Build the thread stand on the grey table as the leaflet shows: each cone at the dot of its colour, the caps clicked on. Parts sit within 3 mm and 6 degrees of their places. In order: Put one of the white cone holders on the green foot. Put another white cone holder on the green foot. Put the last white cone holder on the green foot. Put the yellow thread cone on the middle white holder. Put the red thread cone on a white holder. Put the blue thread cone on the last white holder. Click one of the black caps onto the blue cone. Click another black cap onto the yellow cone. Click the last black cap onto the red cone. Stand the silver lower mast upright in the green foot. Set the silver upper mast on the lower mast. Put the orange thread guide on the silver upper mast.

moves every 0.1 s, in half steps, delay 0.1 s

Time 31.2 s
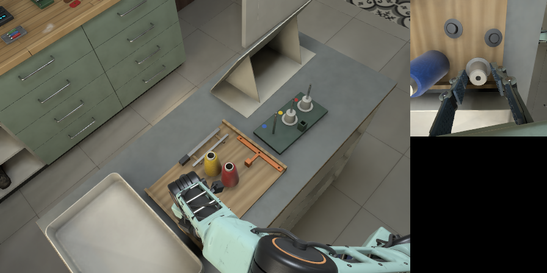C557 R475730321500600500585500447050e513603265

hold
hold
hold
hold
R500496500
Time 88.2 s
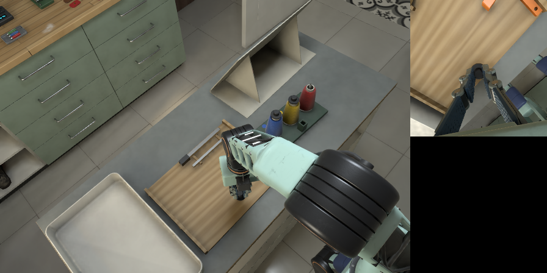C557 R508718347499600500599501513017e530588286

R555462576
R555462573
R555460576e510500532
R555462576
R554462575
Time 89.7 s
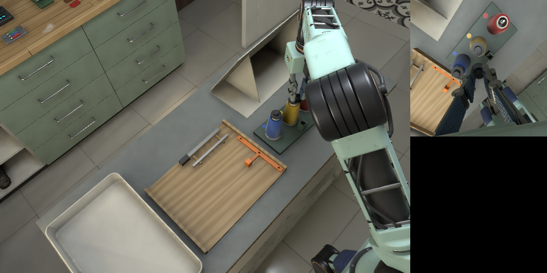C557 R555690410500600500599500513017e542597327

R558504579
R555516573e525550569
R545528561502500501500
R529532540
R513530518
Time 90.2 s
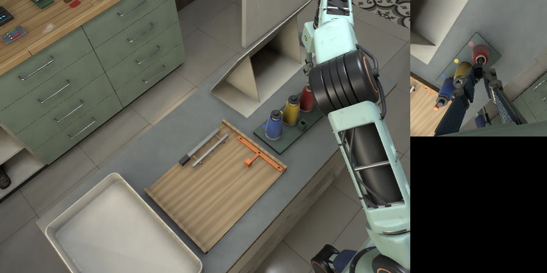C557 R569695428499600499599501513017e549609344

R503518504
hold
R500500500
hold
R500502500
R498510499
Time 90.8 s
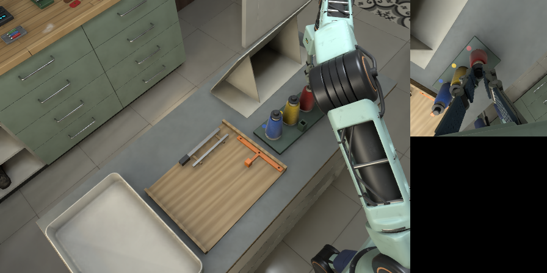C557 R569697428500600500599500513017e548610344

R499520497
R500522500
R499520502
R500518500
R501524498
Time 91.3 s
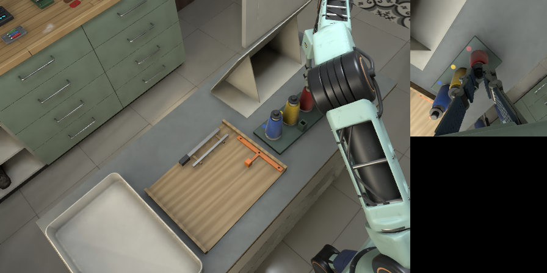C557 R569703428499600500599501513017e548611345

R500518500
R501516498
R503518499500500500500
R503516499
R503512499
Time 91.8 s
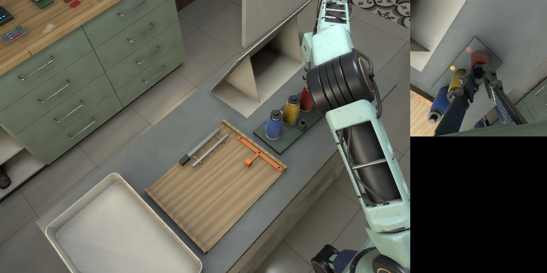C557 R569703428499600501599501513017e548611345

R503506499
R503502499
R503498499
hold
hold
R503498499498500499511
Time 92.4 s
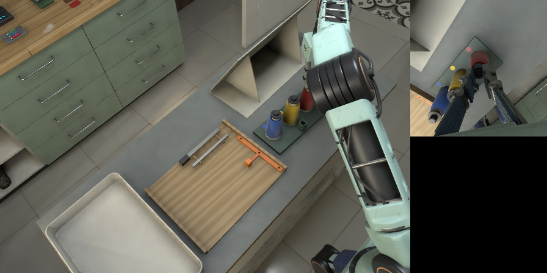C557 R569703428499600501599501513017e548611345

hold
R500498500
hold
R497488501499496497500
R498470499498486495500
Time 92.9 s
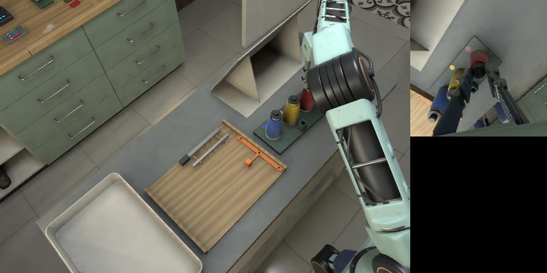C557 R569702428500600500599500514028e548611345

R491448495497472489500
R480430492494460481500e476490481
R457430482492450476500e463490472
R433446472490446475500e452490462
R416466466492446476500e443492457
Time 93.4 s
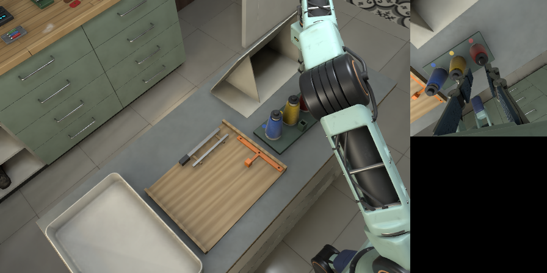C557 R560686424518598498585486551028e541608338

R411486463491450478500
R409504462492456480500
R409516462492456480500
R409524462492456480500
R410530465493456478500
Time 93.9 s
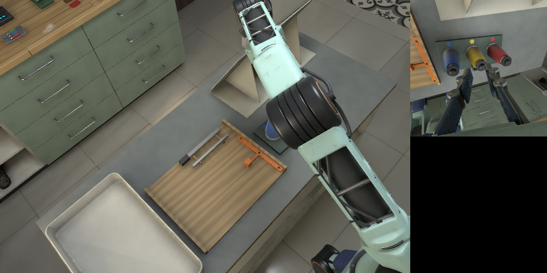C557 R535688414537593504550477583028e526608326

R416536466493454478500
R415544465492454480500e446530461
R418546467494456481500e448532462
R418548467494456481500e451534464
R418548467492456480500
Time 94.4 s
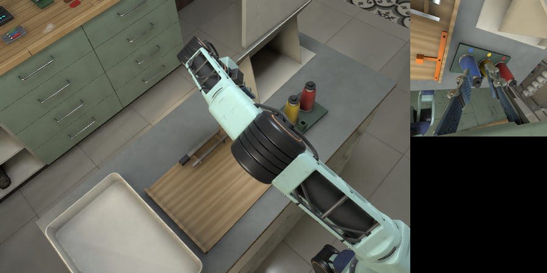C557 R512699405550585517506477597028e511616316

R417548469492456480500
R418548467494456481500
R418550467494456481500
R416550466494454481500
R419548469492454480500
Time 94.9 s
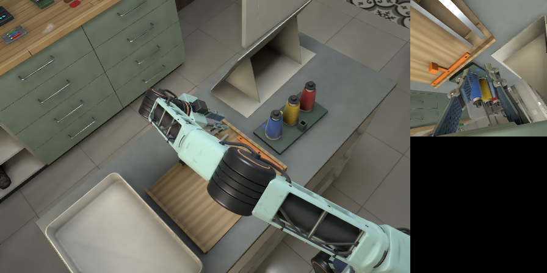C557 R489713397555576534462487591028e501628307

R422548469492452480500
R434544475494458481500
R448540478496468487500
R466532487497480494500e486528479
R481522493498490499500e490518488
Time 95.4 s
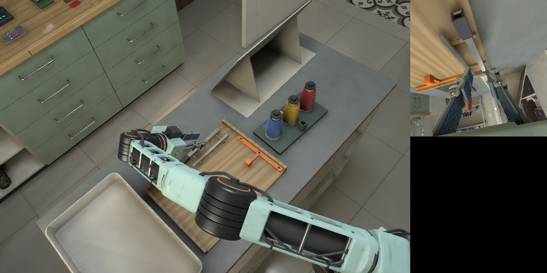C557 R473724390552571548432500574028e495639301

R492510498
R500502500500500500500
R502500501
hold
R500500500
R500500500500500500493
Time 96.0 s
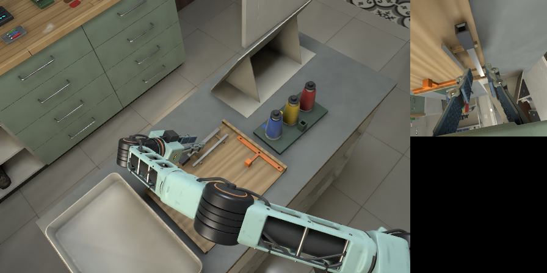C557 R472725390552571548431500573028e494641300

hold
hold
hold
R500506500
R501516498
R501524498
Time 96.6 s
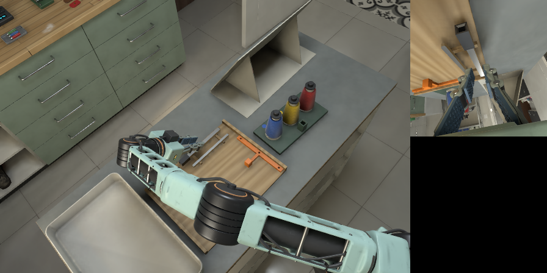C557 R472726390552571549431500573021e494641300

R500526500
R500524500
R500524500
R500516500
hold
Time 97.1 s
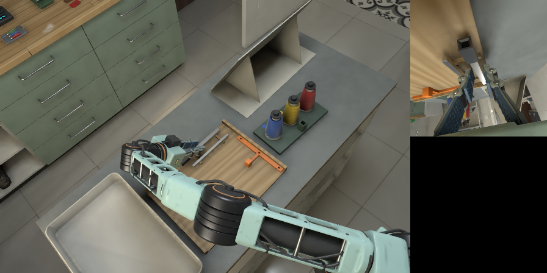C557 R472733390552570548431500573021e493645301

R498502499
hold
hold
R500500500500500500479
hold
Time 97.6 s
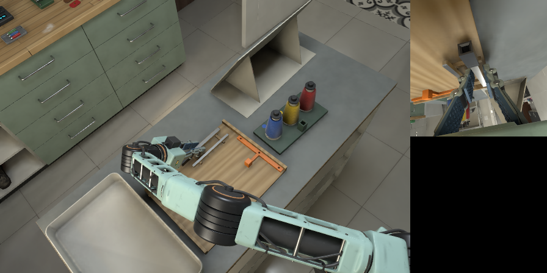C557 R472733390552571549431500573021e493645301

hold
hold
hold
hold
R503488499498500504500
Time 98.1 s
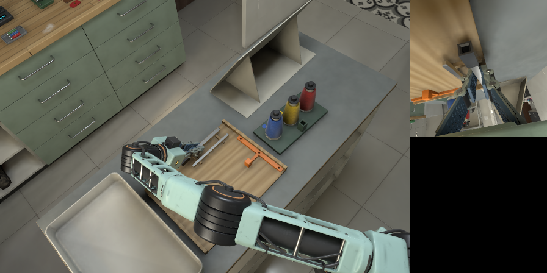C557 R472733390552571549431500573011e493646301

R508470497494500508500
R522454491486502513500
R540448484482502518500
R556446479479500523500
R566452473476502526500
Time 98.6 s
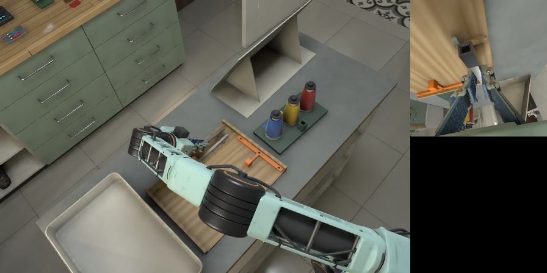C557 R480722387540583539431499573011e502622300

R575456469476502526500
R582458468474502525500
R587458466473502526500e600402516
R587460471473502526500e604418516
R589462476474502525500
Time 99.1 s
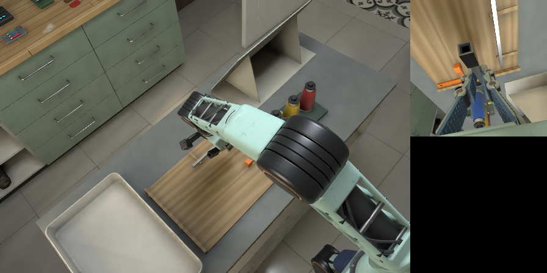C557 R502711378517597518432498574011e528593303

R589464485474502525500
R583466496474502525500
R583470505473502526500
R582474515473500526500
R584474525474500525500
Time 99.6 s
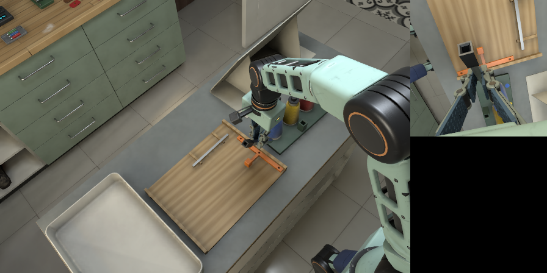C557 R525702377491599495433498575011e552583311

R584476539475502527500
R579482547475502527500
R578486558476500526500
R576488566476500526500e534560601
R571490568475502527500
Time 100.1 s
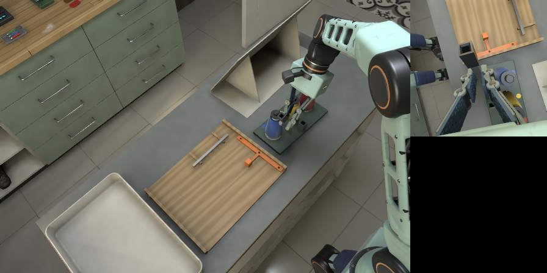C557 R547696390466590472434499575011e564593332

R565494565475502527500
R560496558478502525500
R549500548479502523500
R536506534485502517500
R525516526489500512500
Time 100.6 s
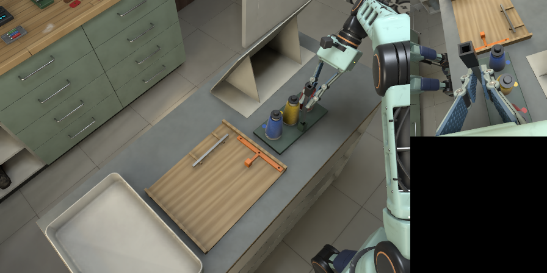C557 R562695404448573456435499576011e579615354

R515516514495500506500
hold
hold
hold
hold
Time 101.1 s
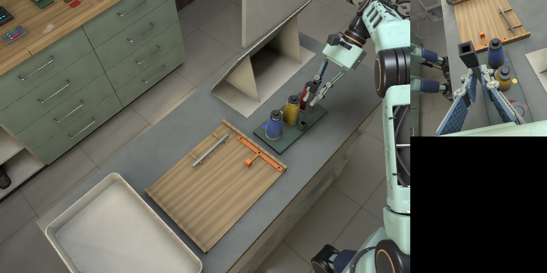C557 R564697406446571455435499576011e582620357

R499510502
R500518500
R500520500
R500518500
R500518500
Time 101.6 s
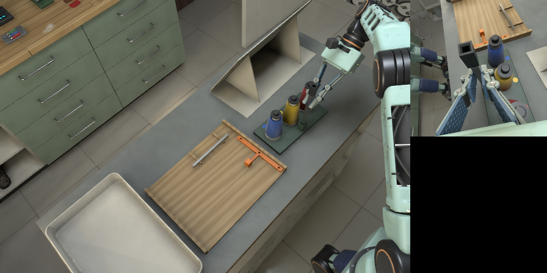C557 R564701406445570454435499576011e582622358

R502522501
R502526501
R502530501
R502526501
R502516501
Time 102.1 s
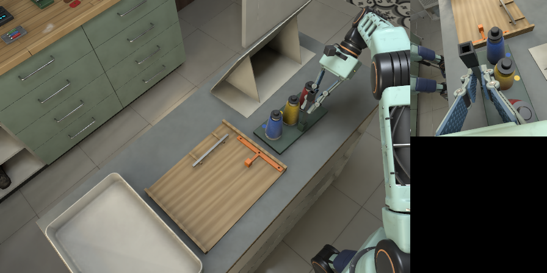C557 R564708406445570454435499576011e582625360

R502508501
hold
hold
R500500500500500500500
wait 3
R500500500500500500510
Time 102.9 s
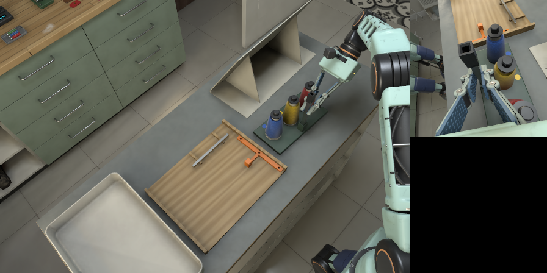C557 R564709406445570454435499576011e582625360

hold
hold
hold
R506498505
R522492518501500498500
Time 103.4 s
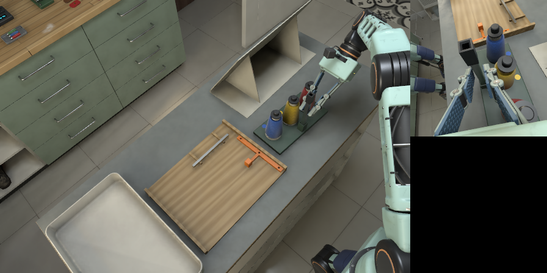C557 R565709407445570454435499576021e583626360

R533478528502500496500
R537452533508500493500
R529428526514500487500
R515408514520500479500
R493406501523498473500
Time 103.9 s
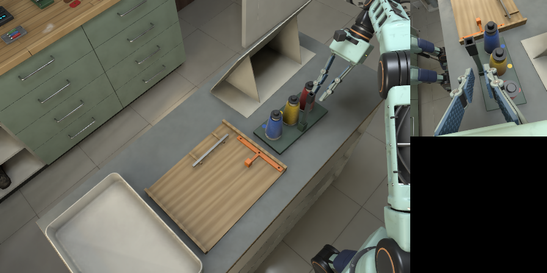C557 R572694413453579462435498576021e584619357

R469420491524498472500
R446446483524500472500
R422478476522500475500e423422422
R410506469521498477500
R411522472522498475500
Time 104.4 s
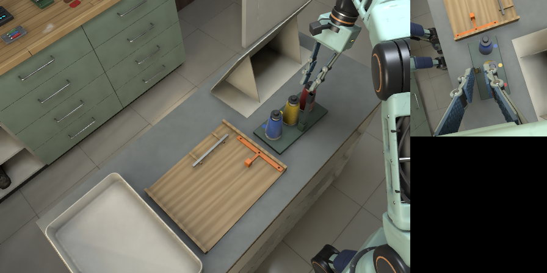C557 R556683408475595481434498575021e565596337

R414528474523498473500
R414534471524498472500
R409540471525500473500
R407542470524500474500
R409540471524498476500
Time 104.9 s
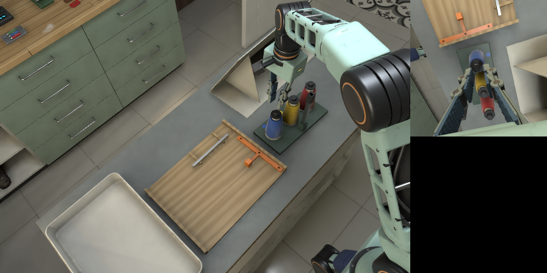C557 R531693401501600503434498575021e549589320

R409540471522498475500e422514455
R407542470523500473500
R406544469524500474500
R407542470524498474500
R408540473524498474500
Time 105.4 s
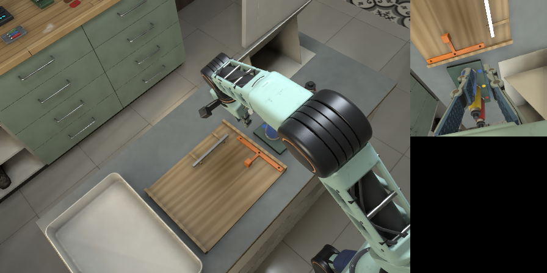C557 R506704393525594524432499574021e525597308

R411544472524500474500
R417546473525500473500
R426550478525498473500e410600451
R439556482521498477500e425602462
R457556487518498482500e446590474
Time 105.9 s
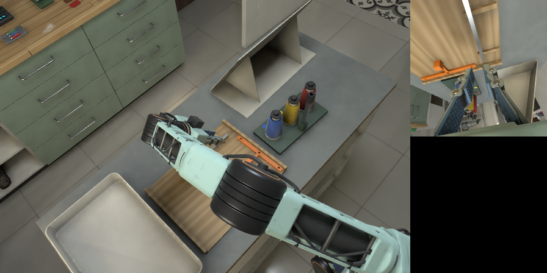C557 R484717387546577543432500573021e501621296

R477550493514500487500
R491536495509500491500
R500516500
hold
R500500500
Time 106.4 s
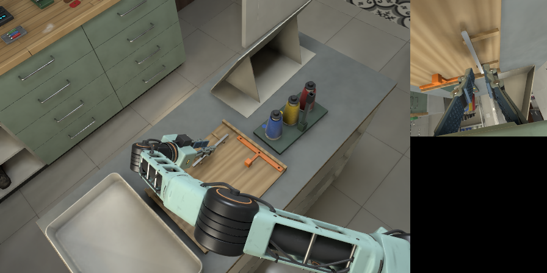C557 R481725386552570548432500573021e496632294

hold
R500504500500500500496
R500514500
R497524501
R499526502
R500524500
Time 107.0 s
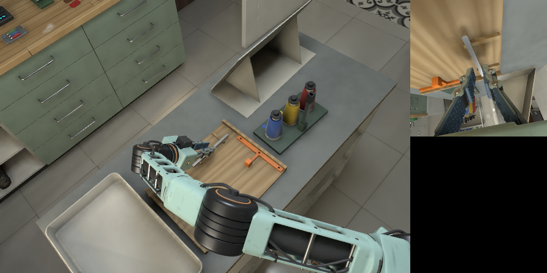C557 R481729386552570548432500573017e495635295

R500522500
R500518500
R500510500
hold
hold
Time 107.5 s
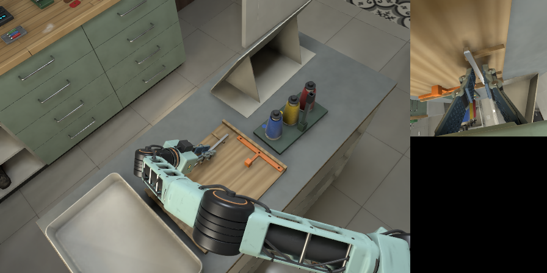C557 R481733386552570548432500573017e494638295

R500500500500498500483
hold
hold
hold
hold
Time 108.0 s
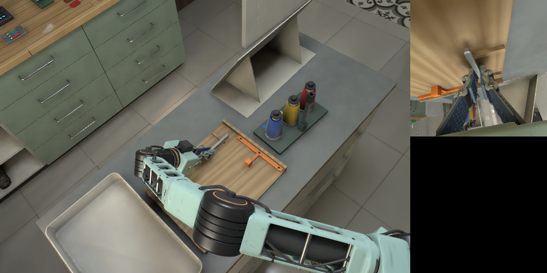C557 R481733386552570549431500573007e494637295

hold
R500498500
R500482500501506507500
R500460500501512516500
R506432501500520527500
R512414502500526536500
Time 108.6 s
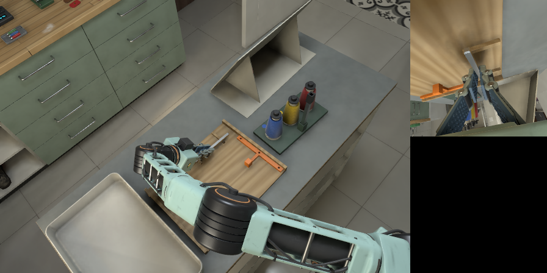C557 R481727386548574546436494577007e498628295

R525404504501530541500e555394497
R539406507500532543500e565396495
R554412510500532543500
R569420515500532543500
R578428515501532541500
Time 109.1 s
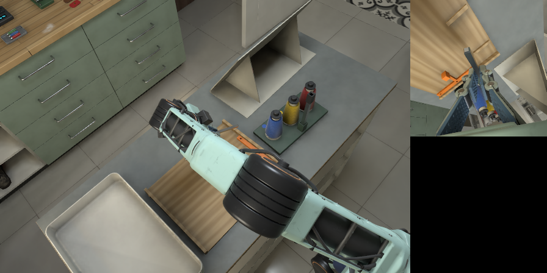C557 R492702387526589536468473591007e518599295

R579434516500530538500
R581436517500530538500
R583436518502530539500
R584436516501530541500
R584436516499530540500
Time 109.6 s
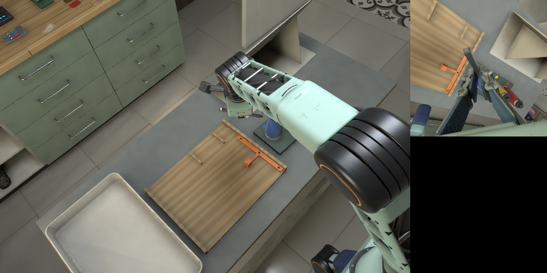C557 R514684392500594535507465594007e548580294

R583436518500530538500
R583436518500530538500
R585436519501532541500
R585440519502532544500
R587448518501530541500
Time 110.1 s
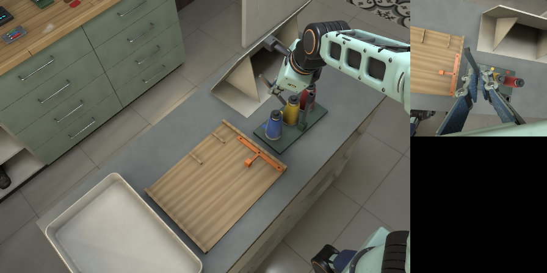C557 R537667396474588540546475585007e575573287

R592456518500530538500
R591474520500528538500
R587494520501528537500
R562512514501522530500
R537520508501516521500
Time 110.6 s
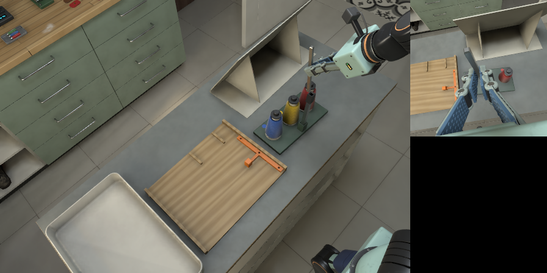C557 R561659401456574550572496569007e580573286

R516518504502510510500
hold
R500500500
hold
hold
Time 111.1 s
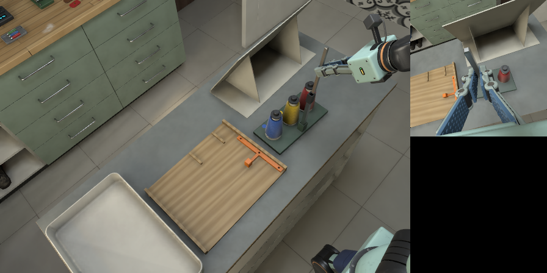C557 R564662402454571554576501565007e579573287

hold
R498510504
R497518505502498501500
R498520504e475504518
R502518501e479502514
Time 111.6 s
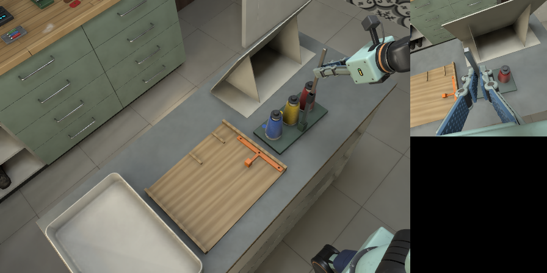C557 R564664403453570554576500565007e575574291

R500516500e483502511
R500518500e486502511
R501524498e483504516
R500526500e481504519
R500524500e483504516
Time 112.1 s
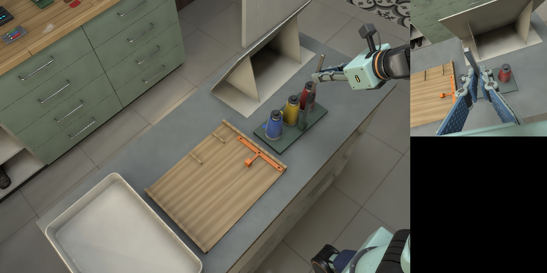C557 R564670403453570554576500565007e570575295

R500518500e487504511
Re493502505
hold
hold
R500500500500500500500
hold
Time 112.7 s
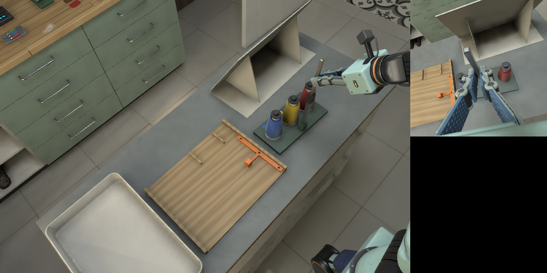C557 R564672403453570554576500565007e569575297

hold
hold
R499500502500500500523
hold
R500500500
hold
